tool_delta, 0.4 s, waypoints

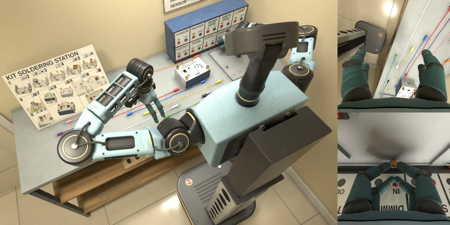R 281 923 1081, -27 83 49, -88 0 -47, 12, tips 18 -15 130, 19 14 131, -19 7 130, -19 -4 131. L -123 747 506, -1 100 0, -72 -1 69, 112, tips 19 66 131, 19 -66 131, -19 -66 131, -19 66 131. Base. Camera 963, -4 84 54, 100 5 0

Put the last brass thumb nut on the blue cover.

R480535428501500499488t500506498i500488495m500489495r500512493 L500500500 B500500500
